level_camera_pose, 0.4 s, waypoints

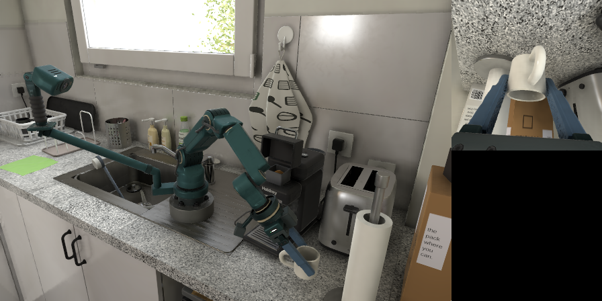R 188 491 575, 63 77 -12, 19 0 98, 55. Camera 569, 0 36 93, 100 0 0
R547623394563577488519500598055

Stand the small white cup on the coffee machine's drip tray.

R537622410563577514477500597046
